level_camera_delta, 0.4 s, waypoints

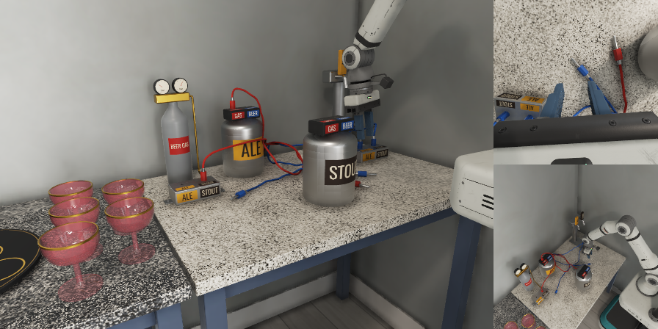R 346 242 1004, 13 99 -7, -78 6 -62, 35. Camera 375, -1 31 95, 100 4 0

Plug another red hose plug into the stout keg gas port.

R461530460461492484500
